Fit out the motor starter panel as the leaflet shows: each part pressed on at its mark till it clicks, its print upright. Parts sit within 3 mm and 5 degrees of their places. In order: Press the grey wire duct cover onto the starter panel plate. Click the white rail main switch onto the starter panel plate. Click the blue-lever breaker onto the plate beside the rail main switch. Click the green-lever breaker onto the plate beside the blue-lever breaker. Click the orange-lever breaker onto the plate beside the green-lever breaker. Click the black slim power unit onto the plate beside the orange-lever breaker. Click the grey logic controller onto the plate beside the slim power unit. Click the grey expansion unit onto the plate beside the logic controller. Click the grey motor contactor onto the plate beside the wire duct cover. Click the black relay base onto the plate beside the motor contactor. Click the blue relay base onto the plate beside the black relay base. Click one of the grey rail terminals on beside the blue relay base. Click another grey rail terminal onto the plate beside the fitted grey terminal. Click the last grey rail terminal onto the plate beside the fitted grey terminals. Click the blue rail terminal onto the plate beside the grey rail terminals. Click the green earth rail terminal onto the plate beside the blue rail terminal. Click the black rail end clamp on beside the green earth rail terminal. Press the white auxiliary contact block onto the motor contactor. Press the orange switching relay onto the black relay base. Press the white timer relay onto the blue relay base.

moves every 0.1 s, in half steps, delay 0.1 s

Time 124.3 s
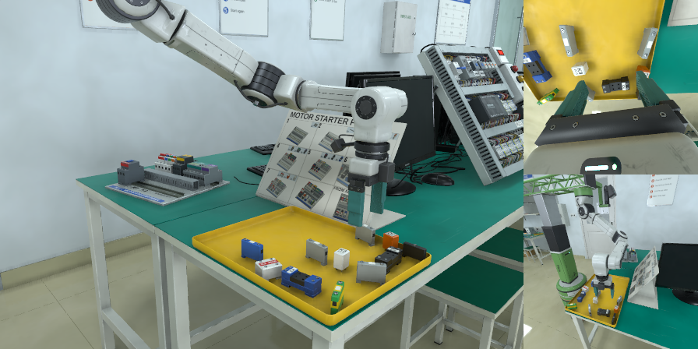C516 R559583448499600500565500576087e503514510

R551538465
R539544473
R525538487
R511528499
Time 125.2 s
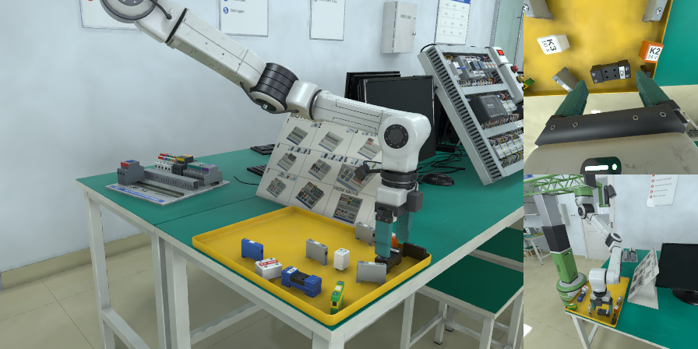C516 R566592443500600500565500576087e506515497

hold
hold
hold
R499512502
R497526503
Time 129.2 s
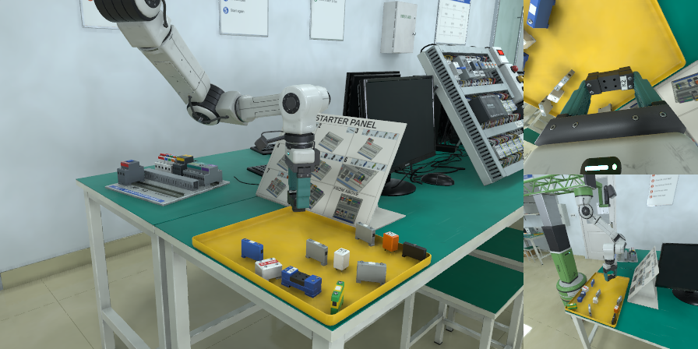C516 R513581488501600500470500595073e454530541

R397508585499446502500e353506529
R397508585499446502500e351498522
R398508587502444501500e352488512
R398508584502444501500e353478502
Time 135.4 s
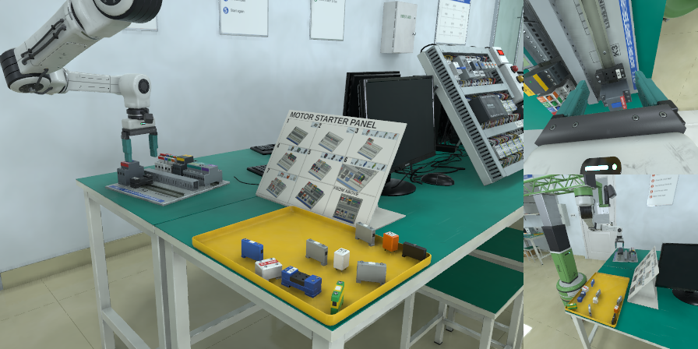C516 R403573575500600501427501432079e351503511

R574464400498556499462
R579488394497560500500
R577504392499560502500e502498507
R580512392500560500500e508502518
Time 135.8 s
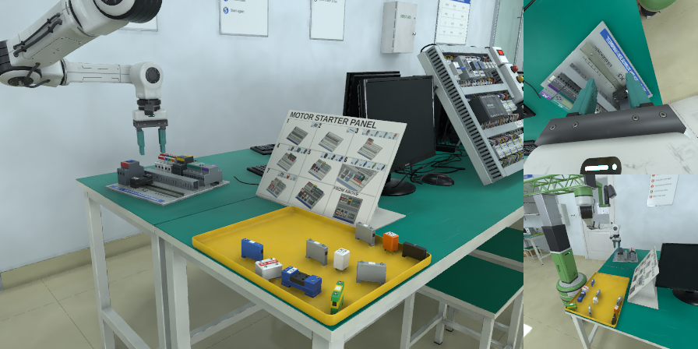C516 R421570551500600501404500473041e349501510

R580514392498560499500
R579514394498562499500
R579514394498560499500
R579514394500560500500
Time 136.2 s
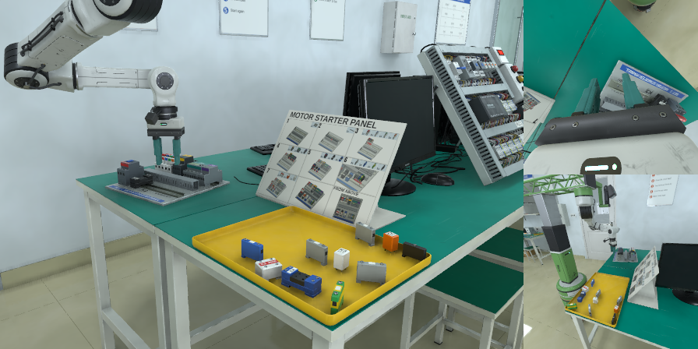C516 R436572531500600501401500512041e354505517

R579514394499560502500
R578514395499560502500
R578514395498560499500
R578514395498558499500
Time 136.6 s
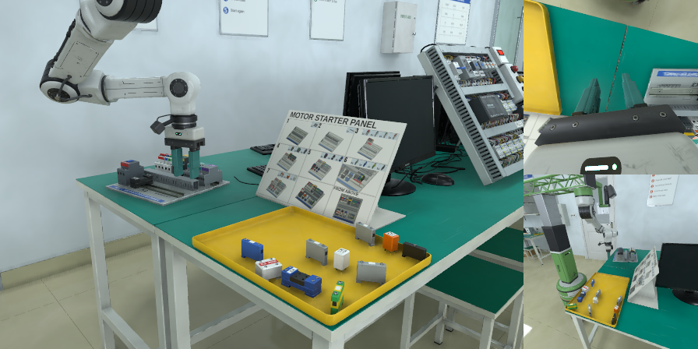C516 R452576509500600500415500553041e373517532

R579514394500558500500
R579514394500560500500e653584516
R579514394500560500500e653580492
R578514395500560500500e650574471
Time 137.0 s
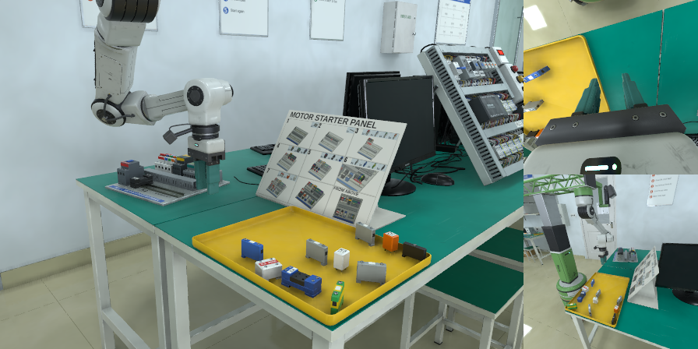C516 R471579484500600500451500587041e404534537

R578514395500560500500
R578514395500558500500
R579512394498558499500
R579514394498560499500
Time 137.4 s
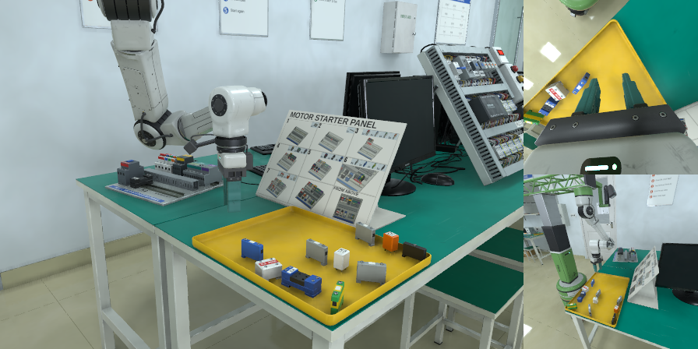C516 R486582465500600500486500599041e433547525

R576514397500558497500e588538402
R566512409501552498500
R557510422500544497500
R555508431500540497500
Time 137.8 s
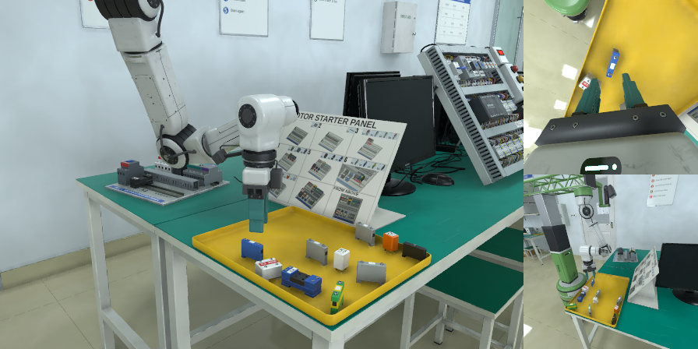C516 R500584445499600500525500597041e449553505

R554508435500538497500
R551510438500536497500
R550510443500534497500e581474486
R551512441498534499500e601460500
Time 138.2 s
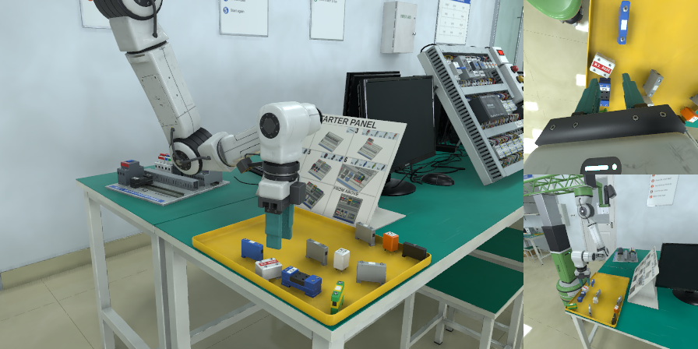C516 R511587430499600501553499585041e462551496

R552520440497532497500e593458491
R541524453497524497500
R524522478497514497500
R512514495
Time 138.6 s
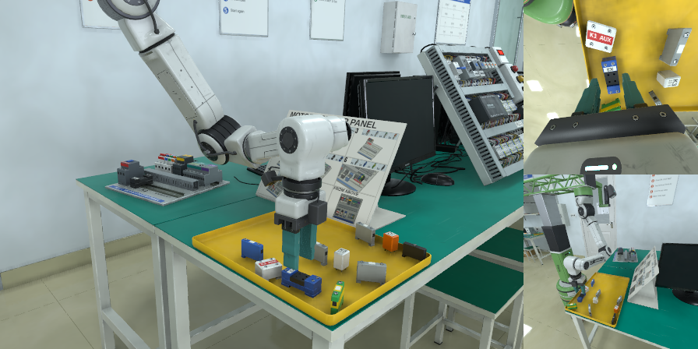C516 R517592422499600500565500576041e475546493

R507506501
hold
hold
hold
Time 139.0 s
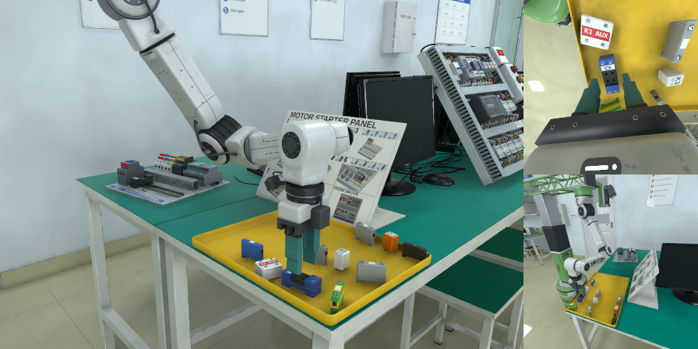C516 R518593422500600500565500576041e475546493

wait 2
R497512500
R497526500
R498536499502500501500
R500536500
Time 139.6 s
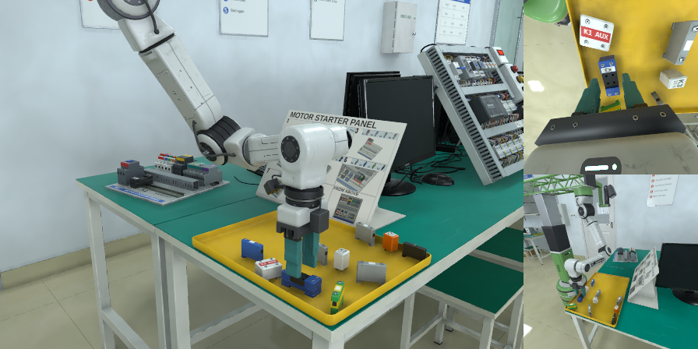C516 R517596422500600500565500576041e474547493

R500528500
R500518500
R500508500
hold
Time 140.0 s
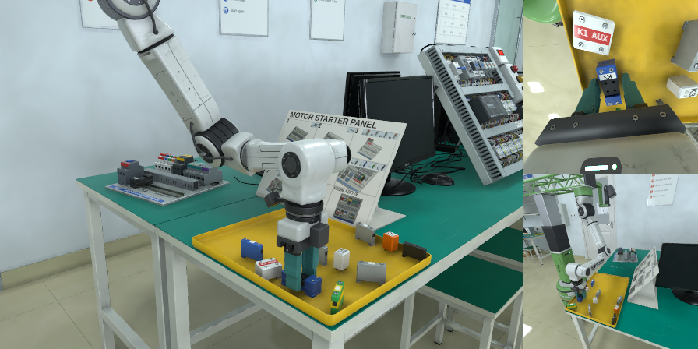C516 R517602422500600500565500576041e472547492

hold
R500500500500500500460
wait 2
R498500499
hold
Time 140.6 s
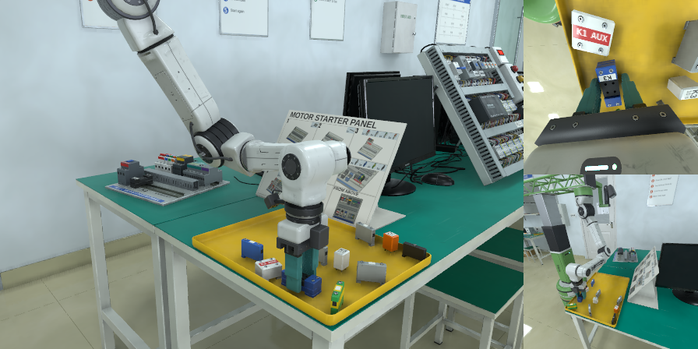C516 R517602422500600500565500576030e472547492

hold
R500500500
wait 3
R500476500
R502450501
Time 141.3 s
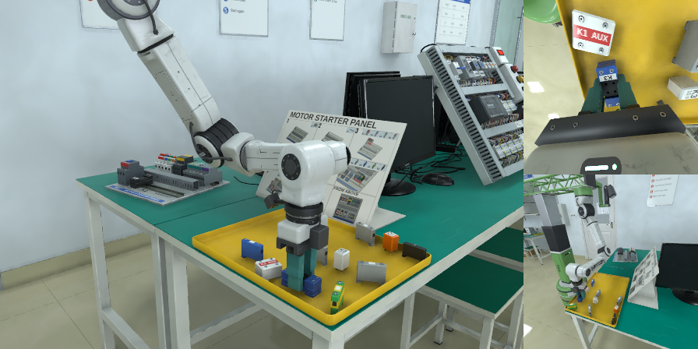C516 R517600422500600500565500576027e473547492

R503420500
R499404504500498500500e535478509
R486416519500494500500e529478528
R472444542500488500500e512480553
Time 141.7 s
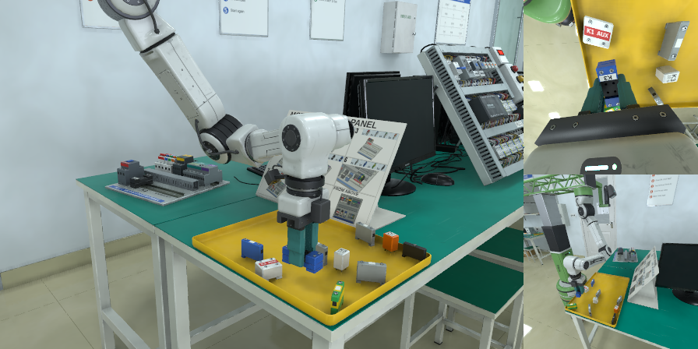C516 R517585423500600500564500577027e478543495

R451476569500478500500e490482584
R434496591502472501500e477474612
R425508605500468503500e472460630
R423510608500468503500e474440637
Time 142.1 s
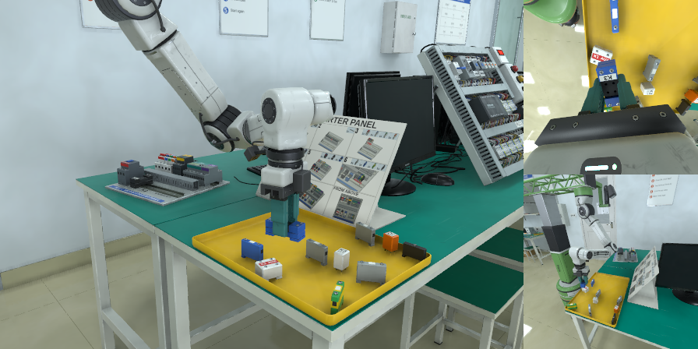C516 R506580438501600500551499586027e474538517

R421510609500468503500e454442627
R421508609500468503500e420458611
R423508608500466503500e394466598
R423508608500466503500e382460591
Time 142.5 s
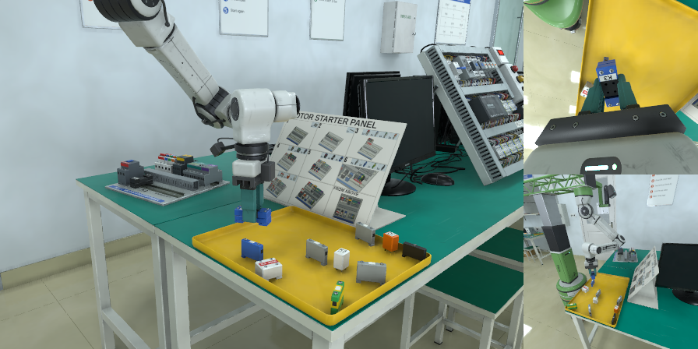C516 R490582461501600500530500595027e459528541

R423508608500468503500
R423508608499468502500
R424508606500468500500
R424508603500468500500
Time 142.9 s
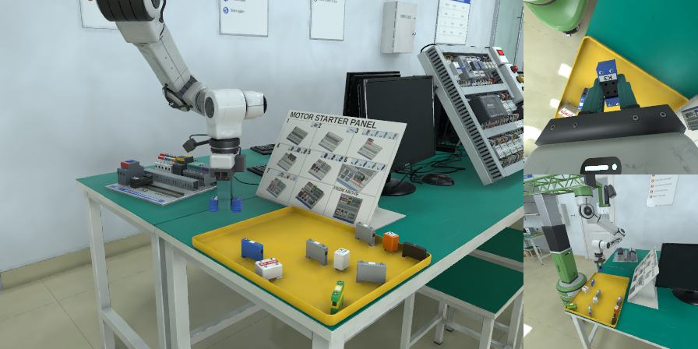C516 R474584483500600500506500600027e430515557

R426508600502468501500
R428506599500470500500e361416514
R429506600500470500500e358418496
R426506603499468502500
